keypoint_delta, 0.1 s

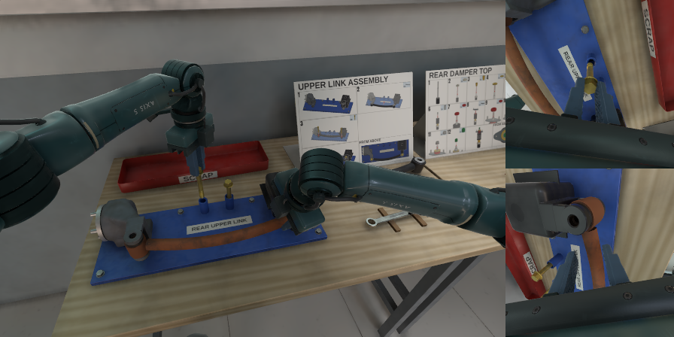R 65 425 360, -17 91 39, 39 42 -82, 36. L -131 369 461, -1 100 -1, 38 1 93, 16. Base. Head -11 39. Camera 538, 0 63 78, 100 0 0

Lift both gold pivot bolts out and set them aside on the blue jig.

R502501498501500500499501499 L500500500494499485506500515 B500500500 E501500
